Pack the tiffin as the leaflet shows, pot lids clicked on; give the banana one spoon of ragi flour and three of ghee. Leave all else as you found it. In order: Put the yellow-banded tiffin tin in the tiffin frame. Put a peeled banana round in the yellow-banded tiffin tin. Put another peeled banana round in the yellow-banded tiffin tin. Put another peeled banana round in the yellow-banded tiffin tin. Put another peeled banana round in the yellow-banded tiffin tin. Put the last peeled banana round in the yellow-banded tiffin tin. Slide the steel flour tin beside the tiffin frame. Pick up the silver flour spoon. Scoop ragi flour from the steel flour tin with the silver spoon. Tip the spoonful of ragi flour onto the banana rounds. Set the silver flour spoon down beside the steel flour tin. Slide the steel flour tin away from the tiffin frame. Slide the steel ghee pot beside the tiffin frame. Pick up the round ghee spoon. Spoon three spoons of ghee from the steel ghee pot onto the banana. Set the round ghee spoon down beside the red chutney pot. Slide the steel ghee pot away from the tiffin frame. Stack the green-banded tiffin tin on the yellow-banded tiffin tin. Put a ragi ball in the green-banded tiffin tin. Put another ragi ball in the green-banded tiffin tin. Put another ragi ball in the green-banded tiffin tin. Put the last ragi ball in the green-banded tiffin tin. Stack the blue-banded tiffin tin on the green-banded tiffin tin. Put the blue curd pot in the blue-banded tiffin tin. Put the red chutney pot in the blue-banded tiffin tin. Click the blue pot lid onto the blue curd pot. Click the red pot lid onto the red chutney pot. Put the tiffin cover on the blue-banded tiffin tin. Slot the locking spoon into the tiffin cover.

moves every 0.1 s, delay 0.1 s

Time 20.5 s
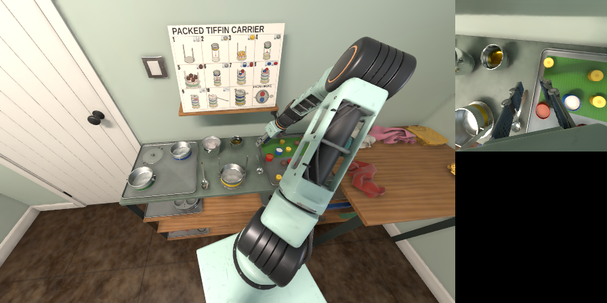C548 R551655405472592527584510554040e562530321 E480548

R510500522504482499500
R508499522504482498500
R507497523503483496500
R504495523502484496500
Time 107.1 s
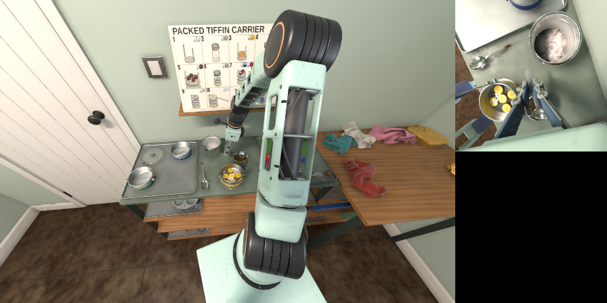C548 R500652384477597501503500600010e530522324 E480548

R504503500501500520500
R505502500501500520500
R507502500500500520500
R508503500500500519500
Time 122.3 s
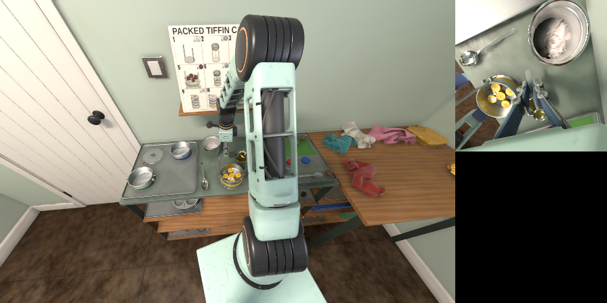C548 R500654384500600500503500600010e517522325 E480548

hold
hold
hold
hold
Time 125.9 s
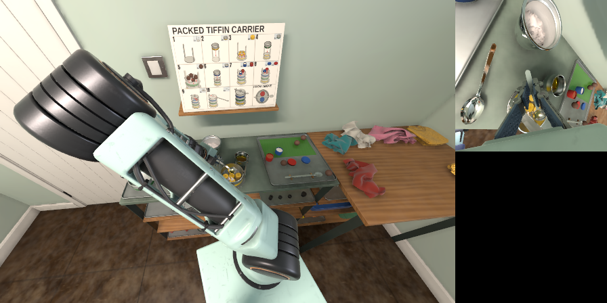C548 R491656370538580546551440562010e464527289 E480548

R498501499516500487500
R498500499515500487500
R499499498515500488500
R500499498515500488500
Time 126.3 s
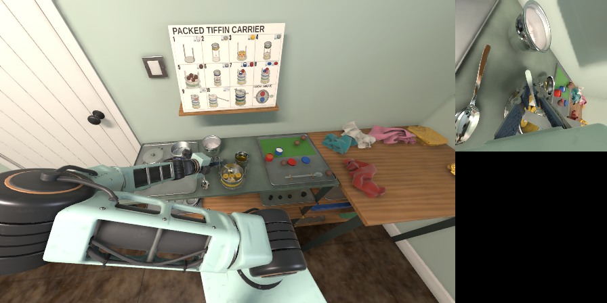C548 R490656370551560562538420546010e444550268 E480548

R499500498512499490500
R499501499508499493500
R500500500504500496500
hold
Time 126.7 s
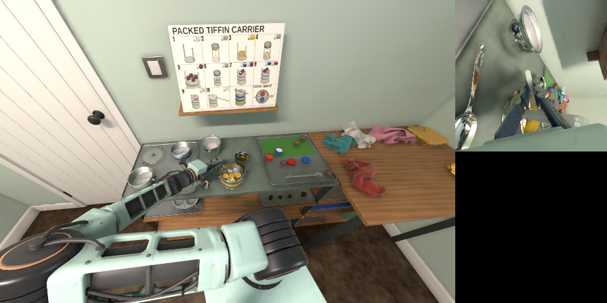C548 R490656369558541570526409532010e437571254 E480548

R500501499500500500500
hold
R500500500
hold
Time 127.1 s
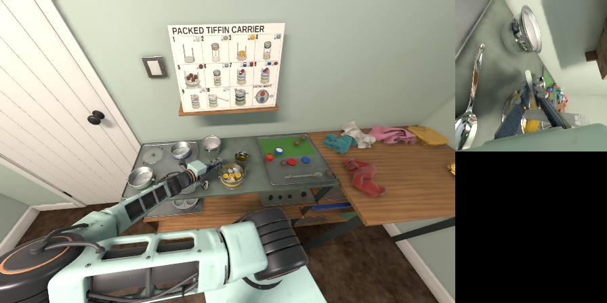C548 R490656369558541571526409531010e437572253 E480548

hold
hold
R500500500496500503500
R501500501492500507500
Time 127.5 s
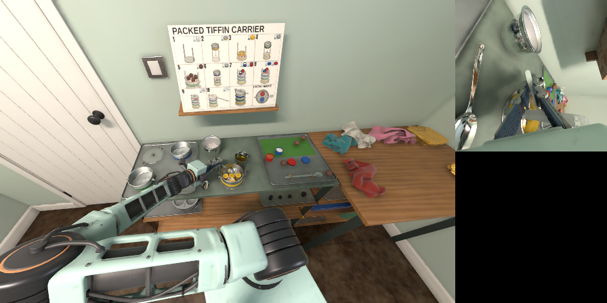C548 R490656369558541570526409532010e437572253 E480548

R502499503489500509500
R501499505486499510500
R500497507485497511500
R500495509486495510500
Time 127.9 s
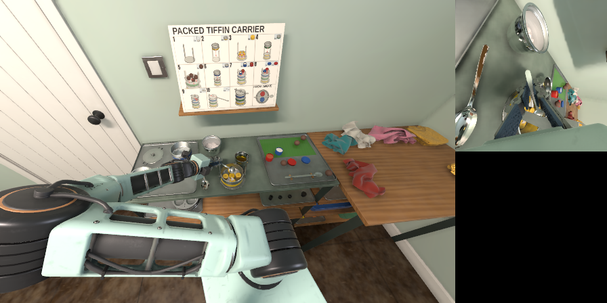C548 R490656371550561562538421548010e442554264 E480548

R500491512487493509500
R499489515488490508500
R500489515488489508500
R501490514488490507500
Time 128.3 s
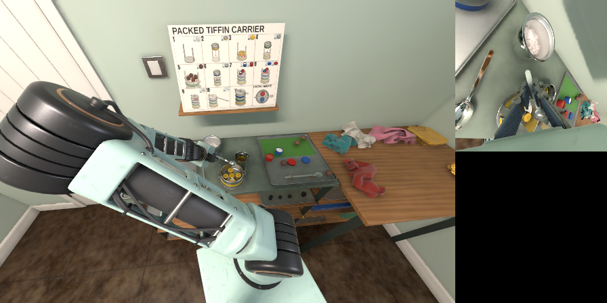C548 R490652376533578553540437567010e458532281 E480548

R502492513488490507500
R503494511489490507500
R505495509489490507500e557482530
R506496508489491506500
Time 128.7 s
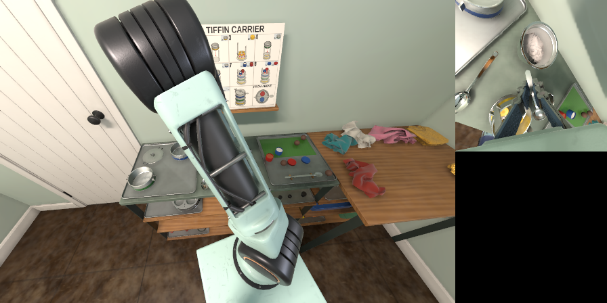C548 R491649381517589543534454582010e483517298 E480548

R507499506488491505500
R509500506487490506500
R510501505487489506500
R512504503487489506500
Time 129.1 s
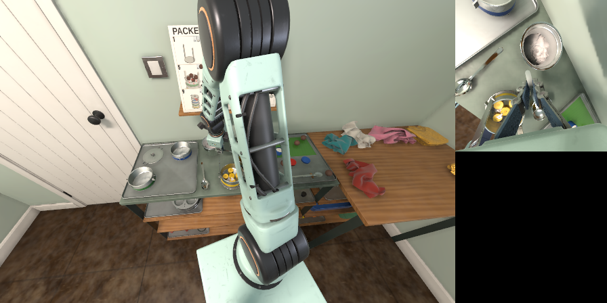C548 R494648384505596528524471593010e505514309 E480548

R513506502486489506500e533510523
R515507501486489505500e528512522
R514508499488490505500
R512507498491492504500
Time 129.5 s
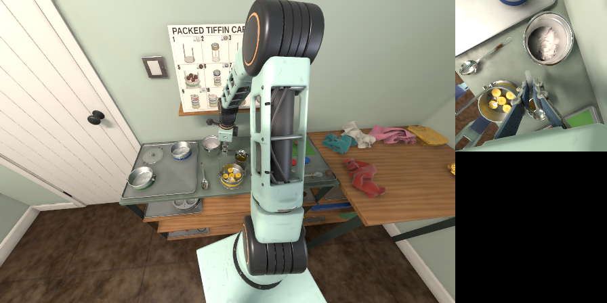C548 R499650385494599508510492599010e520518319 E480548

R509505499494494502500
R504503499
hold
hold
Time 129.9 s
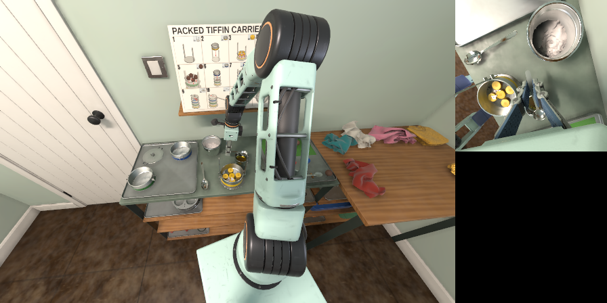C548 R502652384491600500503500600010e526521324 E480548

hold
hold
hold
hold
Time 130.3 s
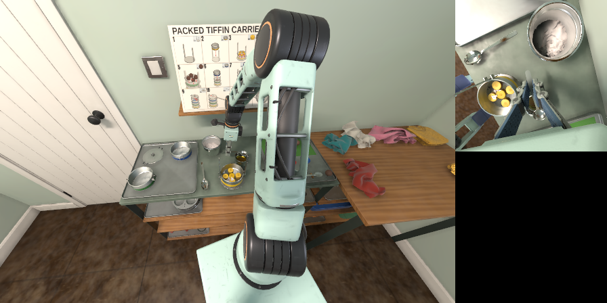C548 R502652384491600501503500600010e526521324 E480548

hold
hold
hold
hold
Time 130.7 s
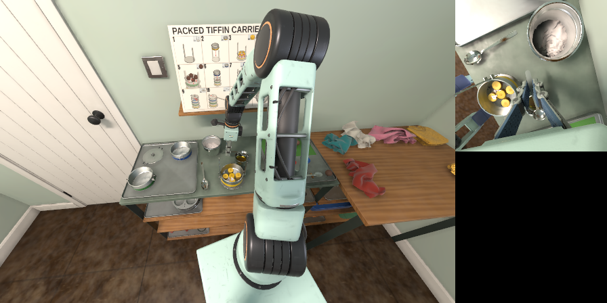C548 R502652384491600501503500600010e526521323 E480548

R500499500499500508500
R501499499500500516500
R504500500500500520500
R504502500501500520500
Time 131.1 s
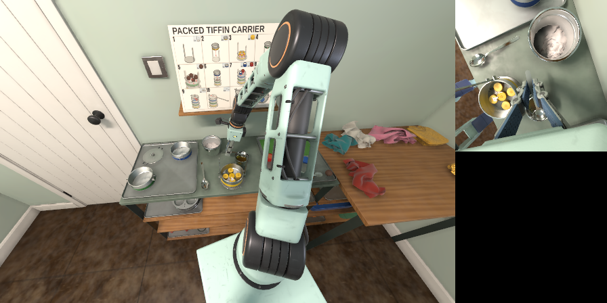C548 R502652384477597501503500600010e532522324 E480548

R504503501501500520500
R506502500500500520500
R507502500500500520500
R508503500501500519500
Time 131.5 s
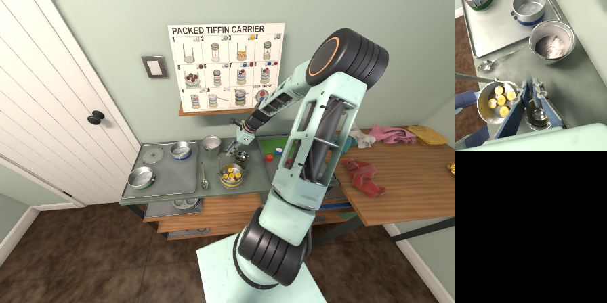C548 R504653384450587501502501600010e553528324 E480548

R507505500501501514500
R506507500500501507500
R504508500500500500500
R505507500500500495500
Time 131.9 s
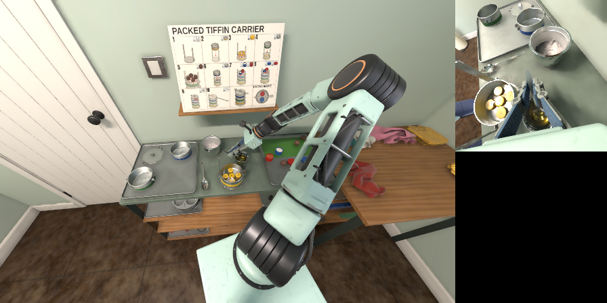C548 R507655384436577502503500600010e568538324 E480548

R505505499500500491500
R503504500500500490500
R498504500500500490500
R493504500499500489500
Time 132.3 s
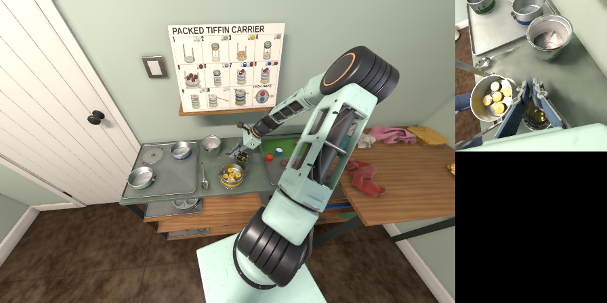C548 R509658384446584502503500600010e563535325 E480548

R490503500499500485500
R489502500499500482500
R490501500500500480500
R492500500500499480500
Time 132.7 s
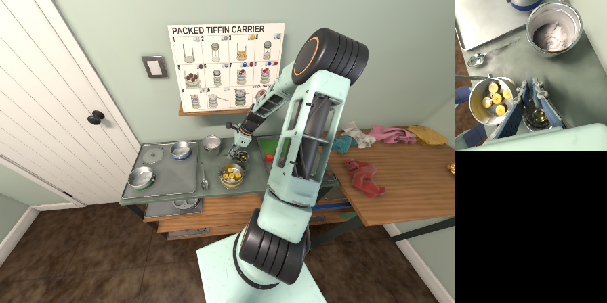C548 R505659384466594501503500600010e547528327 E480548

R493497500499500480500
R494494500499500480500
R495491501500500485500
R496489500500500491500
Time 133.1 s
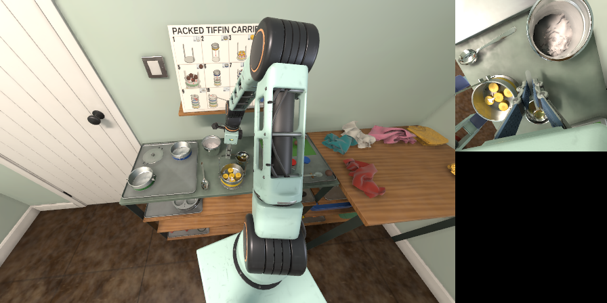C548 R502657384494600500503500600010e524524327 E480548

R498491500500500495500
R499495500
R499499500
hold
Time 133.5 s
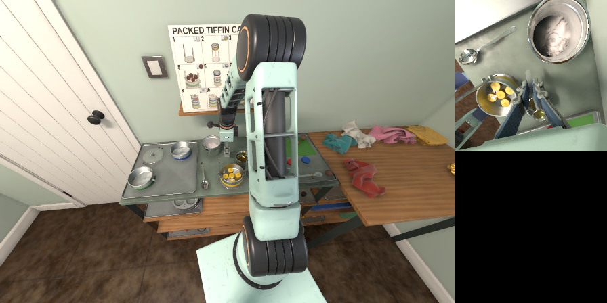C548 R501654384500600500503500600010e518522324 E480548

R500500500
hold
hold
hold
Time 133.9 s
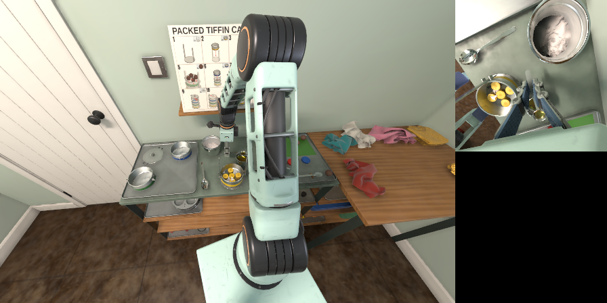C548 R501654384500600500503500600010e518522324 E480548

hold
hold
hold
hold
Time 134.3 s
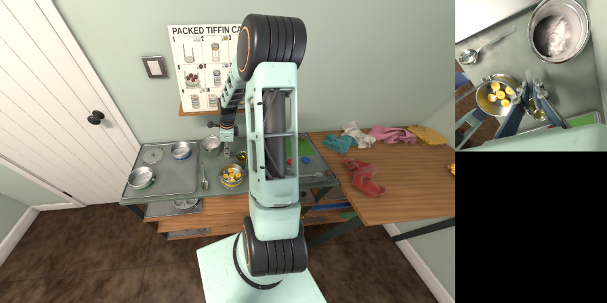C548 R501654384500600500503500600010e518522324 E480548

hold
hold
hold
hold
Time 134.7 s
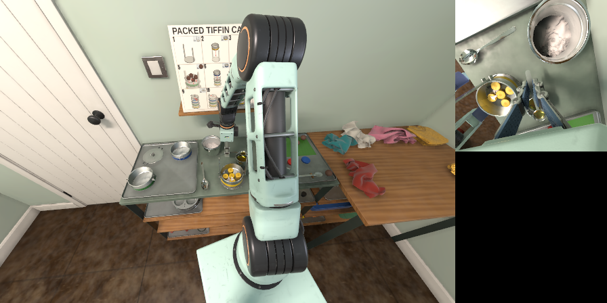C548 R501654384500600500503500600010e518522324 E480548

hold
hold
hold
hold
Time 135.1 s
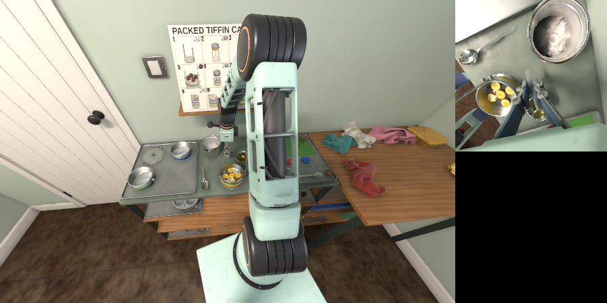C548 R501654384500600500503500600010e518522324 E480548

hold
hold
hold
hold
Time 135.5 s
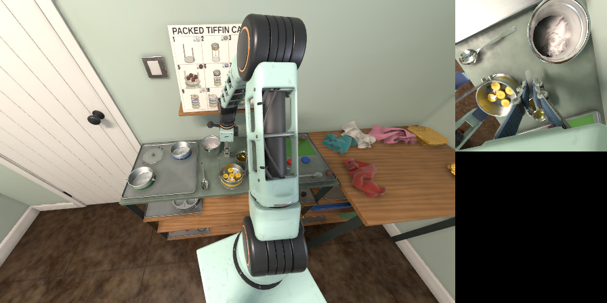C548 R501654384500600500503500600010e518522324 E480548

hold
hold
hold
hold
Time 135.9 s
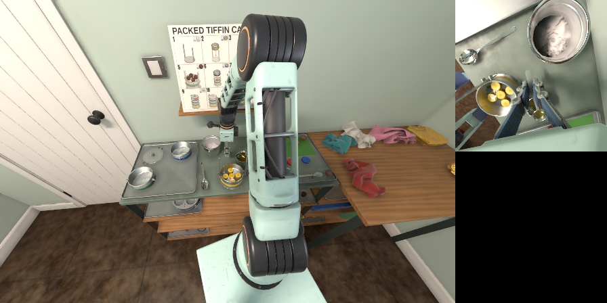C548 R501654384500600500503500600010e518522324 E480548

hold
R497500496500506500500
R494499492500512500500
R492499489500515500500
